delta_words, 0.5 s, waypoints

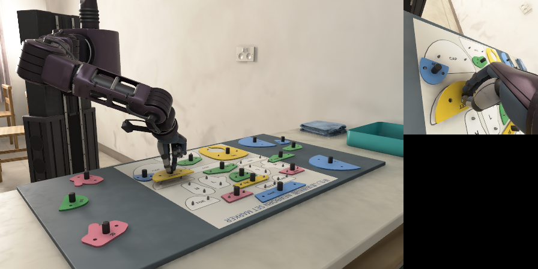R -83 282 829, 7 100 0, 18 -1 98, 8, tips 13 28 104, 20 46 105, 5 50 105, -8 34 51, -18 34 46. Base. Camera 333, 0 23 97, 100 0 0

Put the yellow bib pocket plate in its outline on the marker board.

R down 19 away 1 tipaway 0 close 8t502503499i499499500m500498499r500500500l500499500 B500500500
